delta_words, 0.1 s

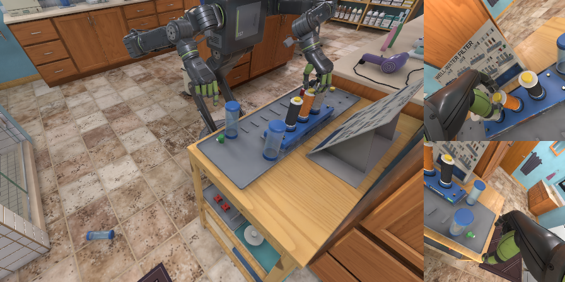R -30 384 612, 1 100 0, 61 -1 -79, 52, tips 15 1 124, 15 92 126, 6 44 75, -10 40 66, -22 39 60. L 372 403 683, 3 100 -1, -60 3 80, 32, tips 15 -22 125, 24 -69 126, 6 -70 126, -10 -42 57, -22 -41 52. Base. Camera 1379, -2 70 71, 100 3 0

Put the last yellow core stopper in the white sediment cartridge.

R right 0 open 1t500500500m500500501r500500499l500500500 L right 2 up 12 away 2 open 14t500506500i500492500m500491500r500502507l500502505 B500500500
